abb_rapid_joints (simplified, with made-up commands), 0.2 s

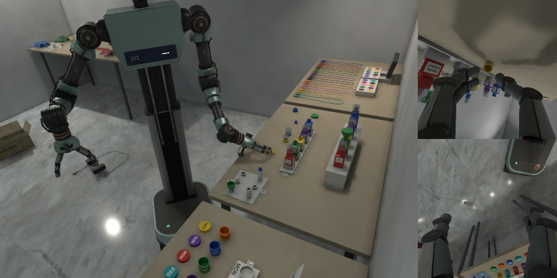R joints 0 37 109 39 -105 -90, 410 -387 222, 0 0 -100, -21 98 0, 126, tips 0 -75 146, 12 74 147, -12 74 147. L joints -12 4 75 -59 -70 38, 326 466 38, 10 84 -53, -96 -6 -27, 27, tips 0 23 146, 12 -21 146, -12 -22 147. Torso joints 901. Base. Camera 1419 -7 897, -82 14 -55, 23 97 -9
T_ROB_R: MoveAbsJ [0.1,37.4,109.4,39.0,-105.2,-90.3], v10, fine, tool0;
T_ROB_R: g_MoveTo 126.1;
T_ROB_R: Set_thumb [0.0,-74.9,145.6];
T_ROB_R: Set_index [11.5,73.7,146.7];
T_ROB_R: Set_middle [-11.5,73.7,146.7];
T_ROB_L: MoveAbsJ [-12.0,4.3,75.4,-58.6,-69.9,38.2], v10, fine, tool0;
T_ROB_L: g_MoveTo 27.1;
T_ROB_L: Set_thumb [0.0,22.6,145.6];
T_ROB_L: Set_index [11.5,-21.4,146.4];
T_ROB_L: Set_middle [-11.5,-21.9,146.7];
Set_torso [900.8];
Set_base [0.0,0.0,0.0];

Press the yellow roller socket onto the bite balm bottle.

T_ROB_R: MoveAbsJ [0.2,37.4,109.3,38.9,-105.3,-90.3], v10, fine, tool0;
T_ROB_R: Set_index [11.5,73.6,146.8];
T_ROB_R: Set_middle [-11.5,73.6,146.8];
T_ROB_L: MoveAbsJ [-10.3,5.0,72.7,-57.8,-70.4,39.5], v60, fine, tool0;
T_ROB_L: g_MoveTo 27.2;
T_ROB_L: Set_thumb [0.0,22.6,145.7];
T_ROB_L: Set_index [11.5,-21.5,146.3];
T_ROB_L: Set_middle [-11.5,-22.0,146.6];
Set_base [0.1,0.2,0.0];
